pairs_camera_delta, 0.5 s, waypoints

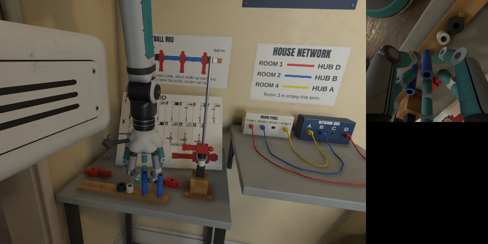R -115 157 597, -5 95 31, 43 -26 87, 38, tips 0 -28 146, 25 -8 146, 15 21 147, -16 22 147, -26 -9 146. Base. Camera 422, 5 -95 -31

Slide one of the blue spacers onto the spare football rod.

position x=-1 y=+23 z=+8 rotation rx=+0.2 ry=+0.0 rz=-0.1 grip=-8 thumb thumb_x=+0 thumb_y=+2 thumb_z=+0 index index_x=-4 index_y=+1 index_z=-1 middle middle_x=-3 middle_y=-4 middle_z=-1 ring ring_x=+3 ring_y=-5 ring_z=-1 little little_x=+4 little_y=+1 little_z=-1 | base forward=+0 left=+0 turn_left=+0.0
